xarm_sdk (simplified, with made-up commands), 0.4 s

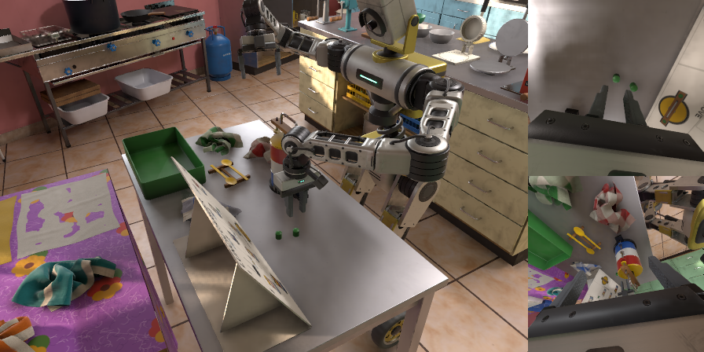R 332 -283 309, 11 41 -91, -97 26 0, 110. L 466 169 90, 0 0 -100, 100 -1 0, 29. Base. Camera 904 879 757, -36 -75 -56, -89 46 -4
right.set_servo_cartesian([331.7, -282.8, 308.8, -179.7, 25.0, -104.7])
right.set_gripper_position(850)
left.set_servo_cartesian([466.1, 168.8, 90.2, -179.9, 0.2, 89.2])
left.set_gripper_position(222)
base.move(0.0, 0.0, 0.0)

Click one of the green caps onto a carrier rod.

right.set_servo_cartesian([332.0, -282.7, 308.9, -179.7, 25.0, -104.7])
left.set_servo_cartesian([466.2, 168.9, 51.3, -179.8, 0.1, 89.2])
